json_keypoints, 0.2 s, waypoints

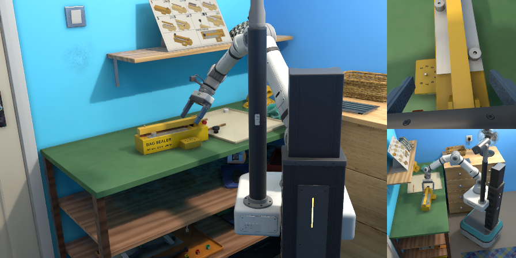R 462 452 109, -41 50 -76, 77 64 0, 110. Base. Camera -1305 112 624, 94 17 -30, 17 -98 -5
{"arm": {"points": [511.1, 391.9, 200.2, 411.5, 410.6, 109.0, 511.5, 492.8, 108.6]}, "base": [0.0, 0.0, 0.000]}

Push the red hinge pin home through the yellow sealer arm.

{"arm": {"points": [512.9, 375.1, 198.1, 413.4, 393.7, 106.7, 513.4, 476.0, 106.4]}}
